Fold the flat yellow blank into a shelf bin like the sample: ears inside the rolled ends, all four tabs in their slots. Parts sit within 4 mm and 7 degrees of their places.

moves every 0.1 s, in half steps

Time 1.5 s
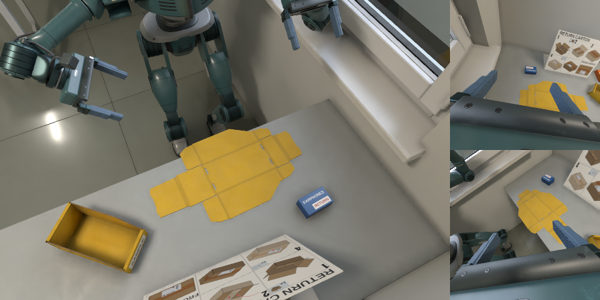C560 R435648375576564509503511401110e356656418 L557635406530556423407500464110e573666475

hold
R500494500 L500494500
R500480500e500482500 L500480500e500480500
R500464500e500462500 L500464500e500464500
R500452500e500454500 L500452500e500454500
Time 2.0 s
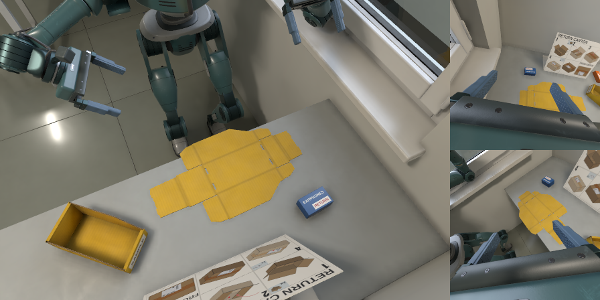C560 R435643375576564509503511401110e356652418 L557630406530556423407500464110e573662474

R500454500e500456500 L500454500e500454500
R500462500e498458502 L500462500e500460504
R500478500e496472504 L500478500e500478504
hold
hold
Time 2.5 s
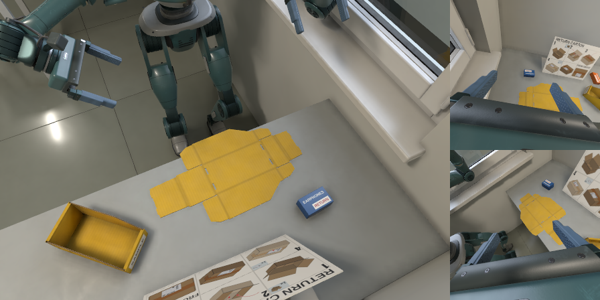C560 R435637375576564509503511401110e356644419 L557623406530556423407500464110e573654475

L500500500
hold
hold
B502498502
B507492507
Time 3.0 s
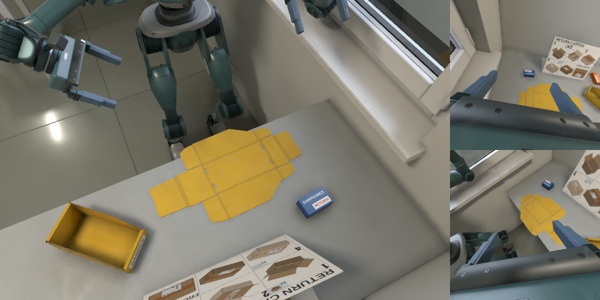C560 R435636374576564510504511401110e356644418 L557623406530556423407500463110e573654474

B515484515
B522476521
B527471526
B529469529
B530468530
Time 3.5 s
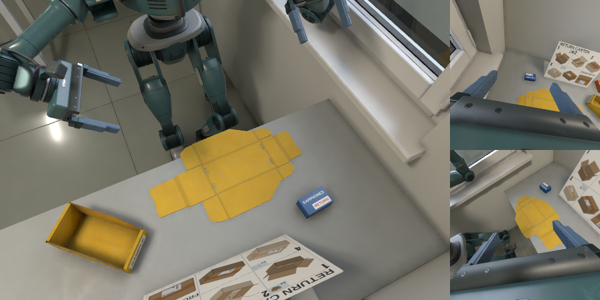C560 R439636356575564516512511401110e357644395 L557623398537556426410500456110e568654469

B528470528
B524474524
B518480519
B512487512
hold
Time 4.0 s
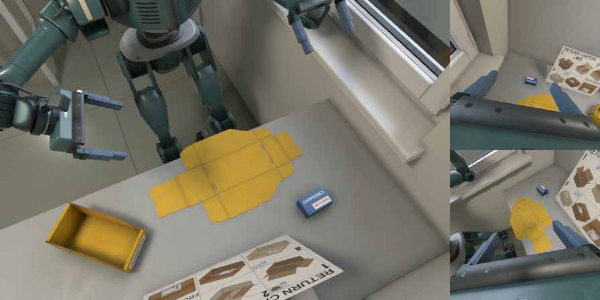C560 R444636341574564522519511402110e359644372 L559623391542556429414501449110e564654463

hold
hold
hold
hold
hold
hold
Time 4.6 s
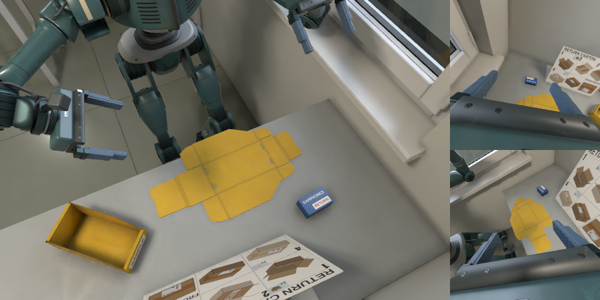C560 R444636342574564521519511402110e359644373 L559623392542556429414500449110e564654462

L503510482499476470500
R504504500500502500500 L503518464496454440500
R530526497498512500500 L499520452490450424500
R558548496494526498500 L498516450487458418500
R578560496490532492500 L498514444483472413500e485506478
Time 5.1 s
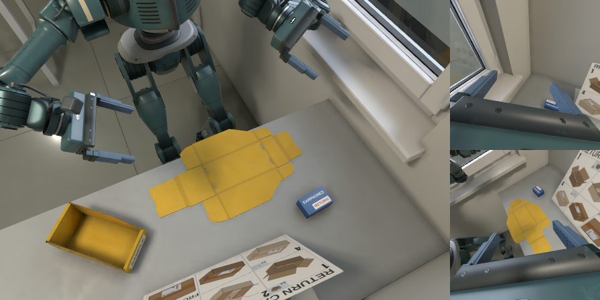C560 R450641341575564513510509401110e358646373 L559627383583520447444534425110e562651457

R584560493486532488500 L494512436481486411500
R592562489482532483500 L490516424483506409500
R596560487479532481460 L489520414487526412480
R594560489478530483460 L485530409498550424500
R586558489478526489460 L483538409514568444500
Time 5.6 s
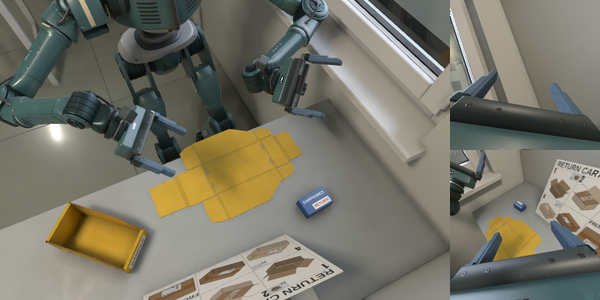C560 R473658339582554482482494402098e363655374 L556633363563452439470557423110e562653458

R576558488476522495460 L481546417527578471500e538460551
R570556490476518499460 L482554429538582495500e536452551
R564554488478514501460 L482558447545580519500e531454547
R558552488480508503460 L483558463549574534500
R546542489482504503460 L485548480545558539500
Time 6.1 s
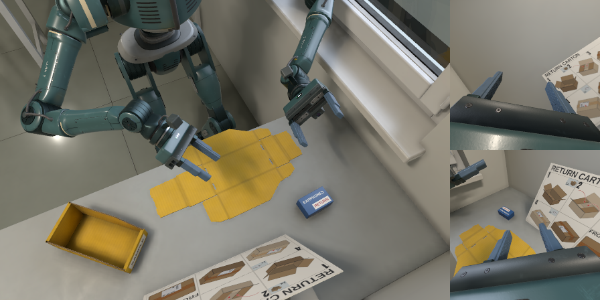C560 R491672336579547461469474408053e378668373 L552648346505477403433571480090e570643469

R534532491486500502460 L488536490537542537500
R528526493490498502460 L484530496531534535500
R528526493492498502465 L488530500531530533500
R530524493492496500500 L492532504531524533500e486570512
R530526493490494500500 L496534508531520533500e484560508
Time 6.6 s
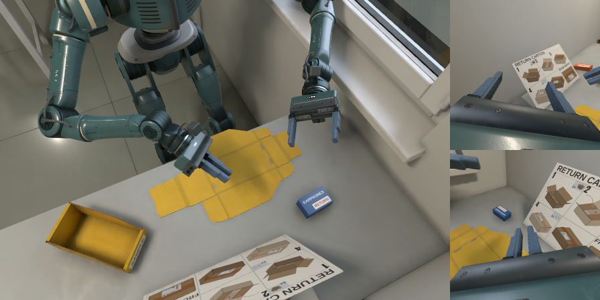C560 R500680334579544457471465411008e385672374 L549658345479506402413545521090e569652473

R532526495492492502500 L486530510529520533500e486538500
R538532491490490502500 L481544517541522539500e496508498
R546540491490484504500 L475558527553522546500e504488496
R550552490492480508500 L471568537563518546500e508474496
R550552492494478512500 L467576545571510542500e510462494
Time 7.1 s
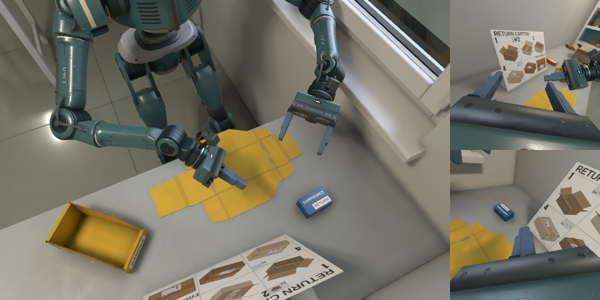C560 R510690332582543463483457411000e394672373 L543670351456531416411497545090e568654473

R544552493496476516500 L466582553575500534500
R538548495495476518500 L468586557577492526500
R532542495497478518500 L470590559582482516500
R528538497500480516500 L476592561584474505500
R524534495503482520500 L482596561582464489500
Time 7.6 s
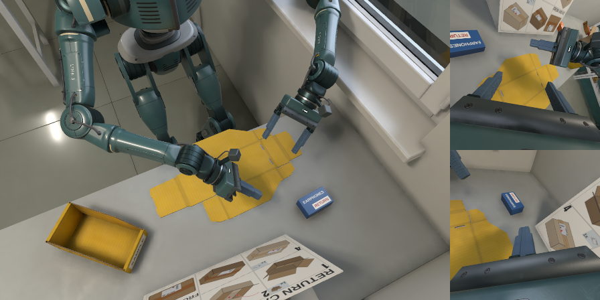C560 R520702330581555479508454412000e406665368 L536693367454571446412455514090e570641469

R524536497505482526500 L490596560579458474500
R520538499505482532500 L502586550567458466500
R512542500505484538500 L513574538555462464500
R504542502505486542500 L519562531541468463500
R498540502503486540500 L521550523529476465500
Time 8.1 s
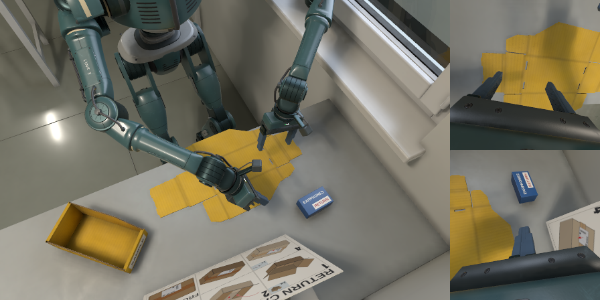C560 R524713330563577493534464413000e425658369 L538713379493599485408488463090e564632453

R496524500501492526500 L516530514517486476500
L506510504
R498502500
hold
R500502500 L500500500
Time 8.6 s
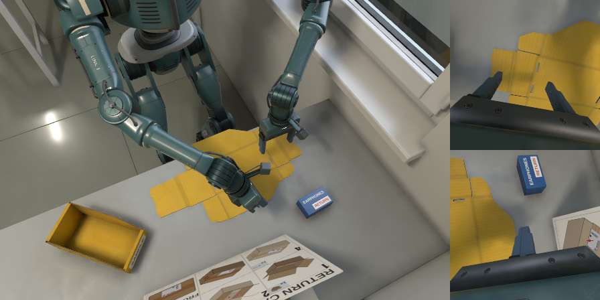C560 R524716330554584496541469414000e431656371 L540717381504600492410500457090e561632449

R498512500 L506500506
R496524500 L510502514
R496534502 L510516512
R498536502 L504534504
R498536502 L500546500
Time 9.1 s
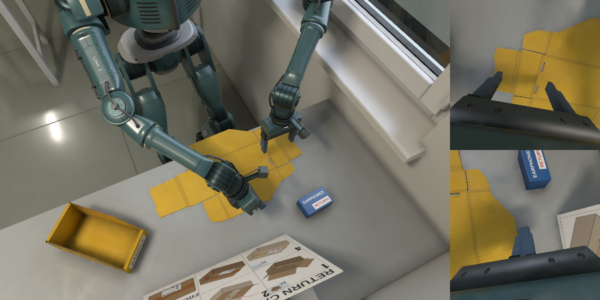C560 R523722330554584495541469414000e432658373 L542720383504600492410500457090e562634451

R498532500 L498546500
R498528500 L500540500
R500520500 L500532500
R500518502 L500528500500500502500
L500528500
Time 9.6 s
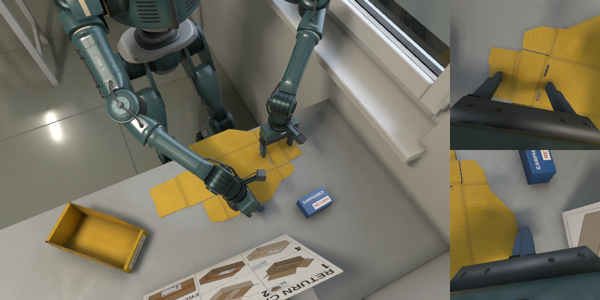C560 R522726330555583495540468414000e434660375 L542726383506600492410502457090e560637449

hold
hold
R498516508
R493516518
R491516524
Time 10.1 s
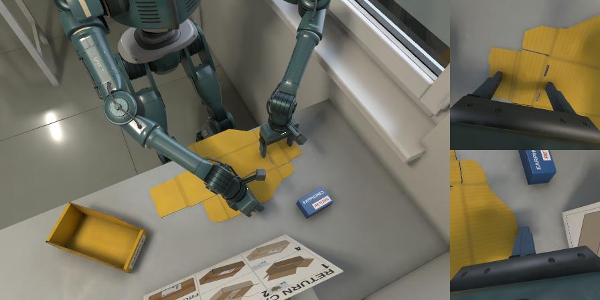C560 R522726331555583494540467414000e432661374 L542726383506600493410502457090e560637449

R489516524504498504500
R493512520
R496510516
R498504514
R500496514
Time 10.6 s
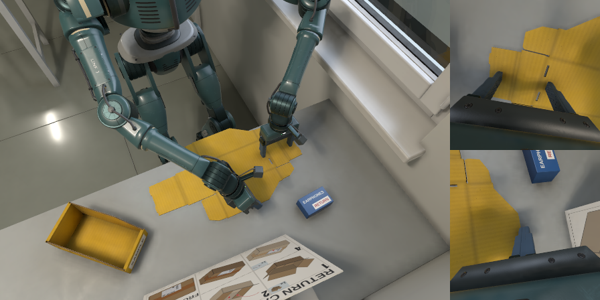C560 R521726332555584494540467414000e428661372 L542726383505600493409502458090e560637449

R502488514506498502500
R504482514
R502480516506498502500
R501476518508498502500
R501474520508498502500
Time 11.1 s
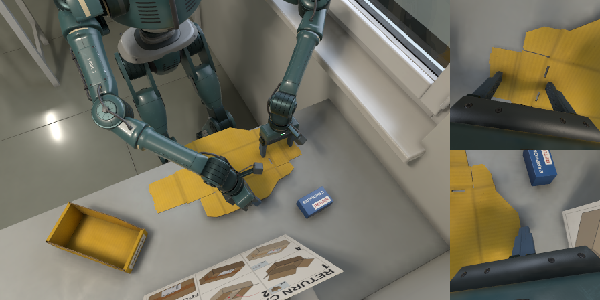C560 R520721333554584495540469414000e426659370 L542726383505600493409502458091e560637449

R501472524510498502500
R497472530512496504500
R495470534514496506500
R495474538516498506500
R493478540518498507500
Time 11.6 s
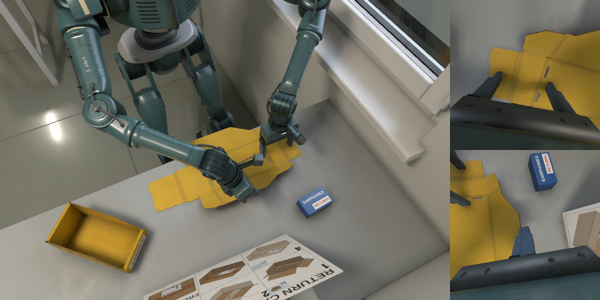C560 R518712338551586501541477412000e423655368 L542726383506600493409502458091e560637449

R489482546520498509500
R484488552522498509500
R482500555524498511500
R480514559526498513500
R478524559520498511500
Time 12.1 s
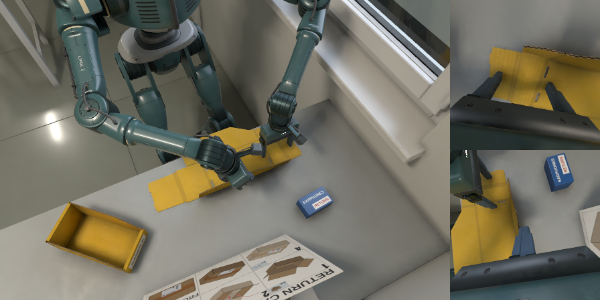C560 R513708349545588516542494410000e419654366 L542726383506600493409502458091e560637449

R478518549512498506500
R479518543
R481522537
R483526531
R487526526
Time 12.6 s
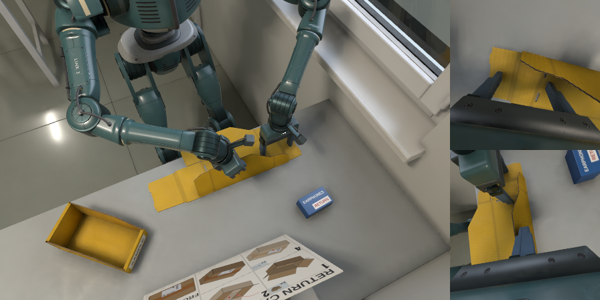C560 R509711360543588520543499410000e413657366 L542726383506600493410502457091e560637449

R489526520
R492524514
R494518506
hold
hold
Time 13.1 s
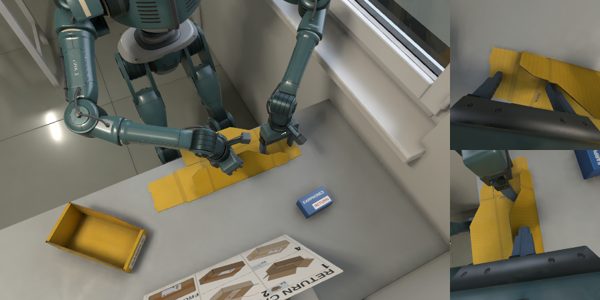C560 R507714363543588520543500410000e411659366 L542726383506600493410502457091e560637449

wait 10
R500506498
hold
hold
hold
R498480486498500504500
R495452472496500508540
R485438460493502518540
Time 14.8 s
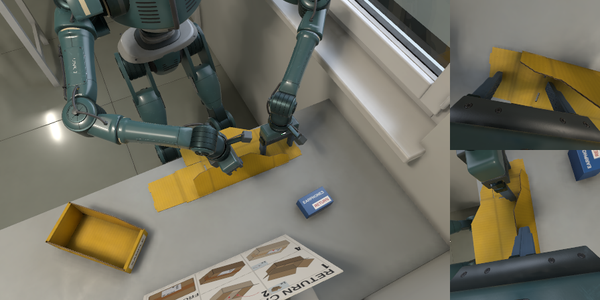C560 R506708359540590518543499410003e411655365 L542726383506600493410502457091e560637449

R473444453489504528540
R460460447487504534540
R446480442485502534540
R438494440485502534500
R436500442487504532500
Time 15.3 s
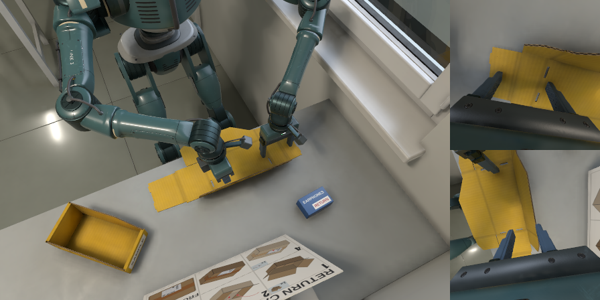C560 R493700346513599506541500409048e414644362 L542726383506600493410502457091e560637449

R436512444489504528500
R440526446489502522500
R455548463
R475564481498500506460
R490566494500500502460
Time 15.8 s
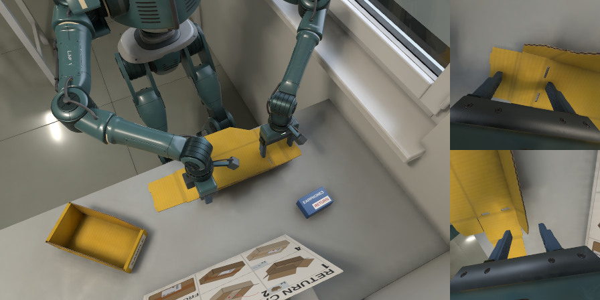C560 R481710337500600500539500408051e411644362 L542726383506600493410502457091e560637449

R500554500500500500460
R498538506500500500460
R496522512500500500462
R496510514
R496504514
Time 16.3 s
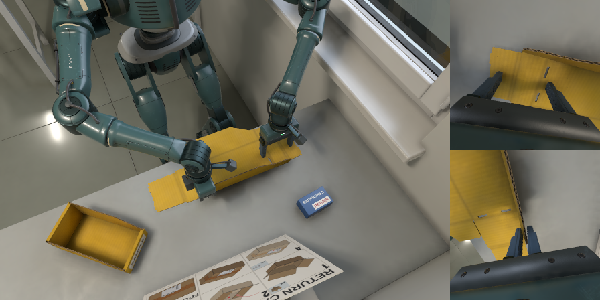C560 R479716339500600499539499408007e410648362 L542726383506600493410502457091e560637449

R498502512
R500504506
R500504504
R500504504502504500500
R498504510502522500500
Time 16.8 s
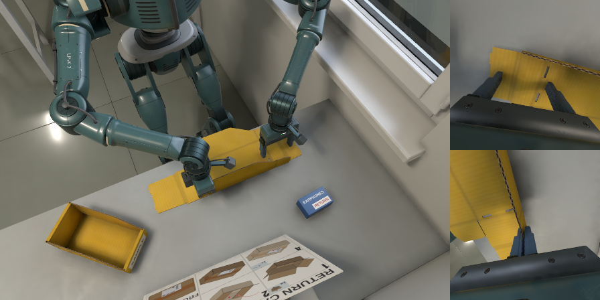C560 R479716341501600499537499407002e408648362 L542726382506600493410502457090e560637449

R495504518502546500500
R497504526504568500500
R499504530504584500500
R505502534504594500500
R511502534504600500500
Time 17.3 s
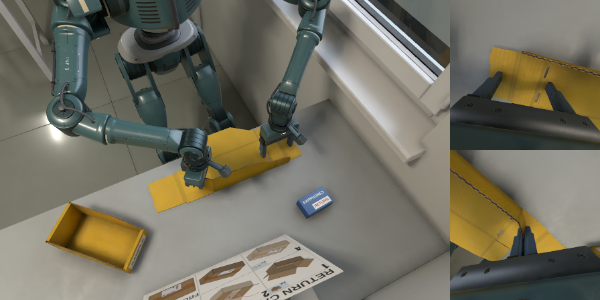C560 R478716348501600498469499405002e405650362 L542726382506600493409502458090e560637449

R517502533506602500500
R523504531506602500500
R529504527504602500500
R533502523504600500500
R535502517504598500500
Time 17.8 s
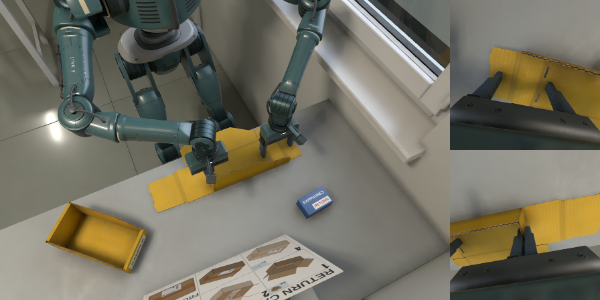C560 R484716354500600498405500467002e410653364 L542726382506600493409502458090e560637449

R536502511504596500500
R536504505504590498500
R534504501504584498500
R532502499504576498500
R528502497504566498500
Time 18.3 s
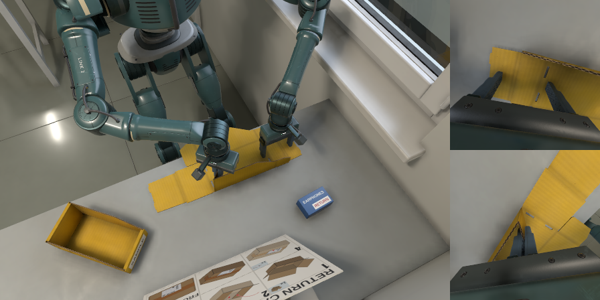C560 R491716353500600499409500541002e418656366 L542726382506600493409502458090e560637449

R524502497502550498500
R518502499502534498500
R514502502502518498500
hold
R510504504
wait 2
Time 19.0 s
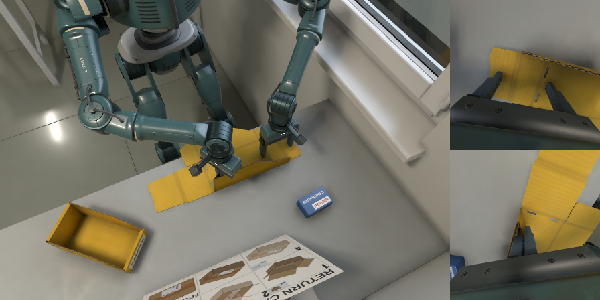C560 R493716353500600499419500559002e420657367 L542726382506600493409502458090e560637449

R496502506502486500512
R482502509502472500526
R474502507502466500500
R472504507502468500527
R478504507502480500500
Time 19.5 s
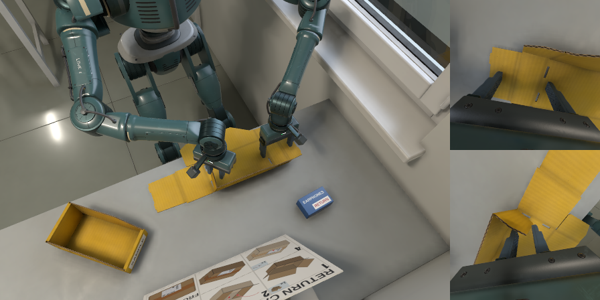C560 R488716355500600500408500540033e415656366 L542726382506600493410502457090e560637449

R484502510502494500467
R485500534502502500500
R482498561502506500500
R487500586504512498500
R497502594506518498500
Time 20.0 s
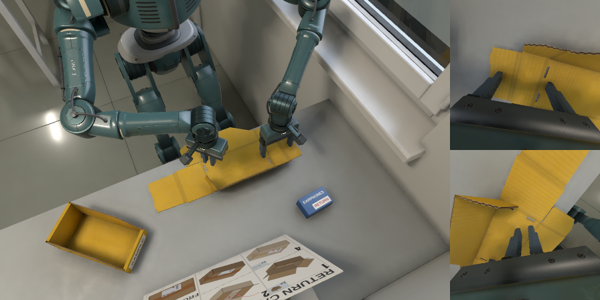C560 R483715367501600501409501542010e408659366 L542726382506600493410502457090e560637449

R505504598508520496500
R507504598508520496500
R507506596508520496500
R509508594508520498500
R509518582506518498500e520524515
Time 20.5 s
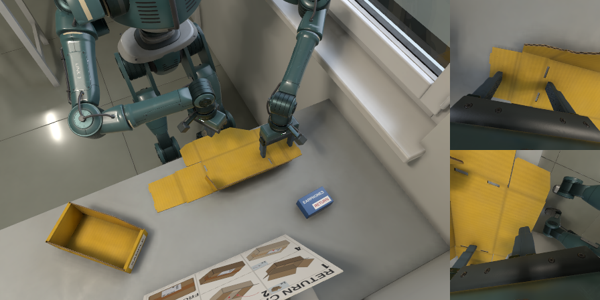C560 R485716393505600506418501557000e410666369 L542726382506600493410502457090e560637449

R512526566504514498500
R511532544504508498500
R509532526
R506524510
R504510502
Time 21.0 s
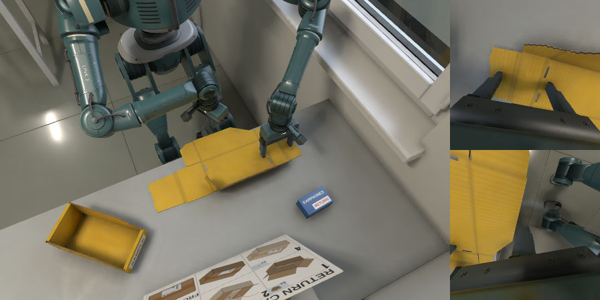C560 R486722404507599508422500563000e413671373 L542726382506600493410502457090e560637449

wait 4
R504502496
hold
R504502496
hold
hold
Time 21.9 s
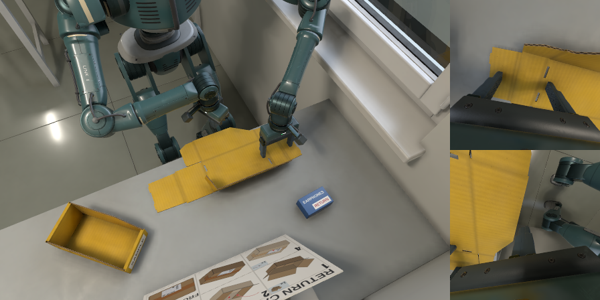C560 R487723404507599508422500563000e413671373 L542726382506600493410502457090e560637449

R502518498
R504532500
R504534500
R504526496
R506516488
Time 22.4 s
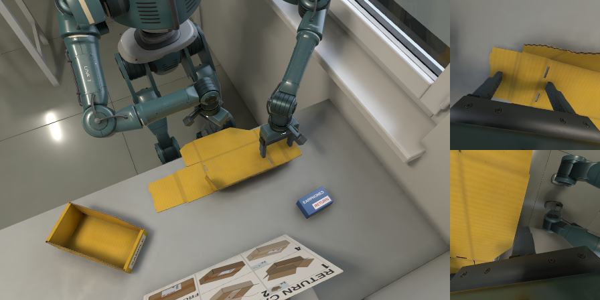C560 R487728404507599508422500563000e413673374 L542726382506600493410502457090e560637449

R509506482
R509502480
R509500480
R510498484
R508496490
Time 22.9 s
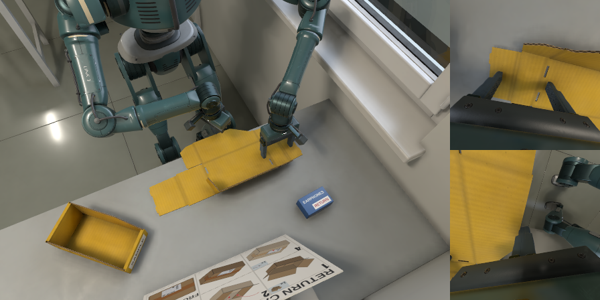C560 R488729401506599509422499563000e413673374 L542726382506600492410502456090e560637449

R508490492
R508486492
R510484492
R510482492
R510478490
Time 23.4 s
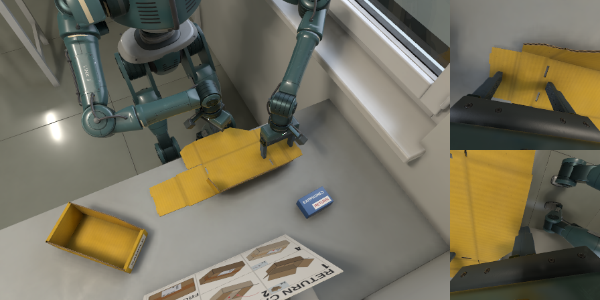C560 R488726401506599509422499563000e414671373 L542726382506600492410502456090e560637449

R510474488
R512470484
R513468482
R515466476
R517466473
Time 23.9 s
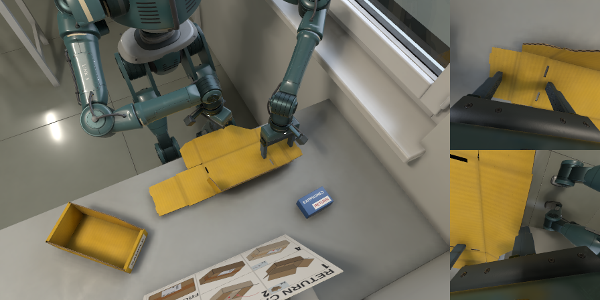C560 R489719399506599509422499563000e415668371 L542726382506599492410502455090e560637449

R519466467
R521468465
R523472459
R525476453
R530488447
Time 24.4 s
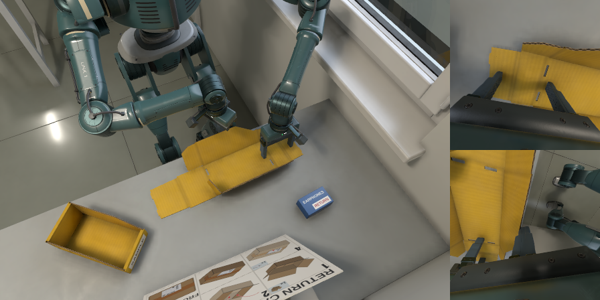C560 R493710390506599509422499563000e417663369 L542726382506599492410502456091e560637449

R530500443
R526506445
R522508449
R519514455
R517518459
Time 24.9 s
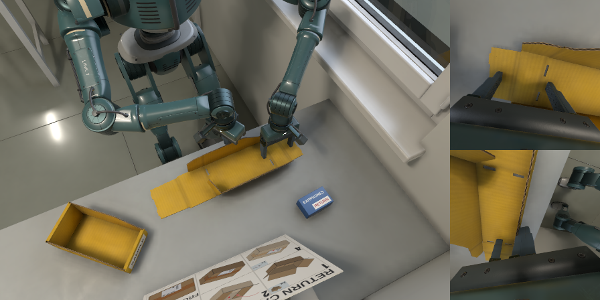C560 R499711378507599509422500563000e421660369 L542726382506599492410502456091e560637449

R515522464
R513522470
R511522478
R509520482
R504516490
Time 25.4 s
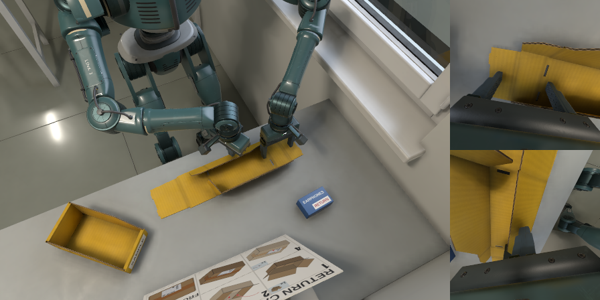C560 R502715371507599508422501563000e423661370 L542726382506599492410502456091e560637449

hold
R500506498500500502500
hold
hold
hold
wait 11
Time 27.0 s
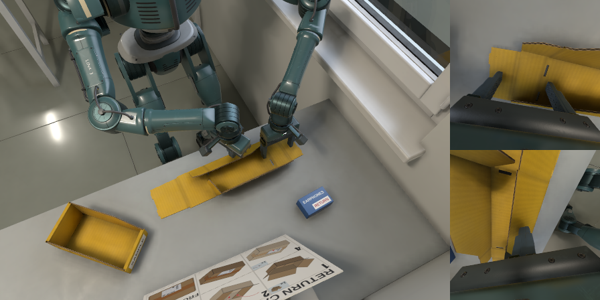C560 R502715371507599508422500563000e424661370 L542726382506599492410502456091e560637449

R490472504500504502500
R476442507498510504540
R454428503496522504540
R434436500496534506540
R414460491496538508540
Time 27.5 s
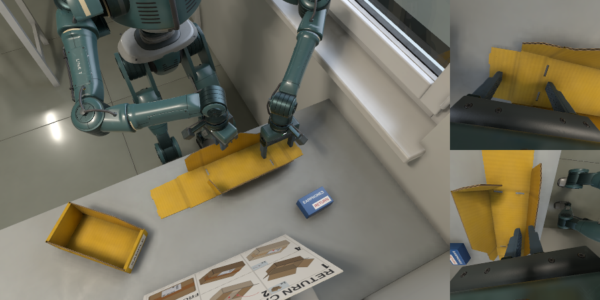C560 R491701372505600504435500576020e416657366 L542726382506599492410502456091e560637449

R404482485496538508540
R398500483496538508500
R404512483496534506500
R426542484498520506500
R454566485500508504460
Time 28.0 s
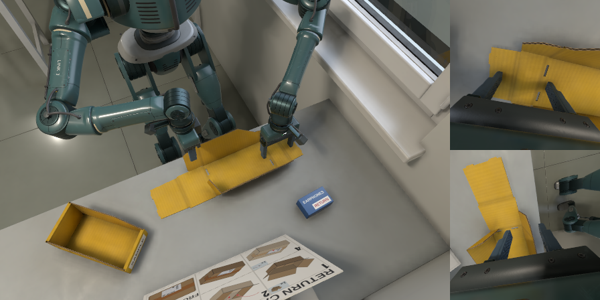C560 R468705368500600500457500590056e395658365 L542726382506599492410502456091e560637449

R478570489502500502460
R496558492500500500460
R506538488500500500460
R510522484500500500465
R509510482
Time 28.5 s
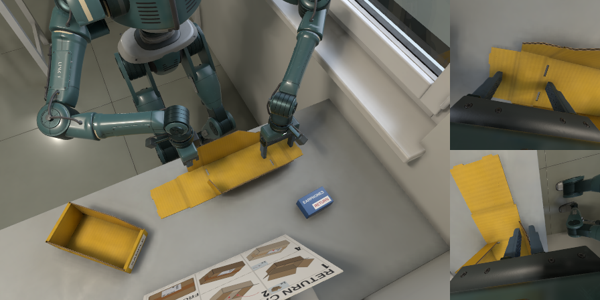C560 R467716365500600500457500590013e392662367 L542726382506599492410502456091e560637449

R508504484
R508502486
R506502492
R506502492
R506502492500496500500
